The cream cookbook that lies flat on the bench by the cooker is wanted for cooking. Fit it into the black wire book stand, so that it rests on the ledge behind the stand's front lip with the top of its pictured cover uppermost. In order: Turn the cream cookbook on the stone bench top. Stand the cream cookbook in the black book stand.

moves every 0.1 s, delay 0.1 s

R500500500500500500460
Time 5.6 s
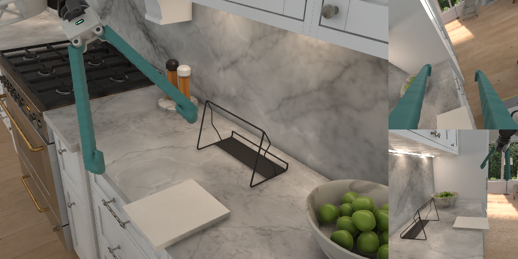C529 R478607423549565442413542475190e329571406

R508501502504501499460
R519504506511503499460
R527506510515505498500
R531507510516506497460
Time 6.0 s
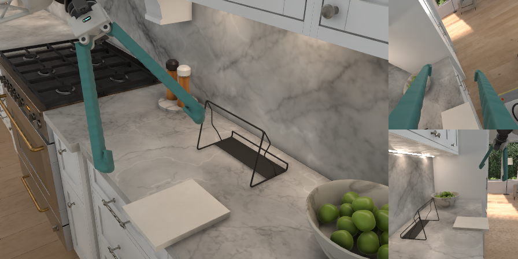C529 R483608425547571448412545483184e330570410

R531507510517505497460
R531506510517505496460
R531506510517505496460
R531507510517505496460
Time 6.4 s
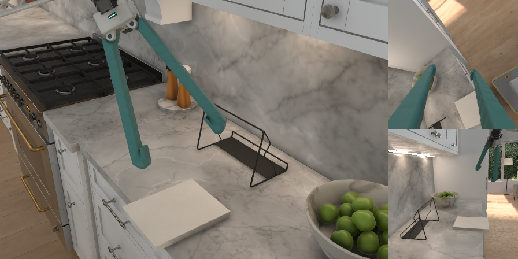C529 R497611429545582464413549503149e337569421

R531508510517505497460
R529507511518506497460
R529508511518506497460
R526508511518505497460
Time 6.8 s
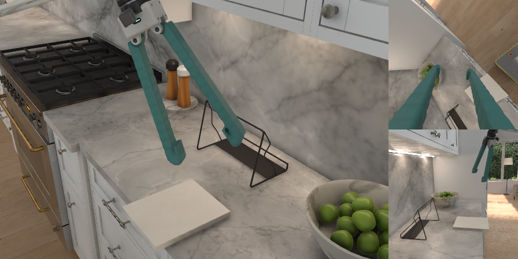C529 R510615434544588483415547525113e344567427

R524509511518505497460
R522510511518506497460
R518510512518506498460
R514511510518506499468
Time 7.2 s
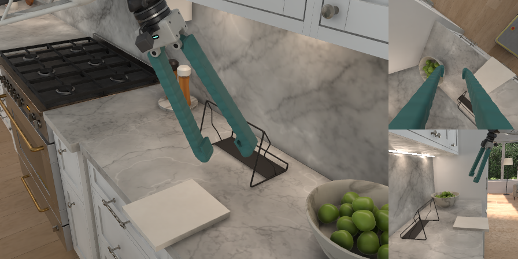C529 R520619439545589504419539544077e350567430

R511512508518506500500
R507512507518506501500
R502513506518506503500
R496515503517506504500
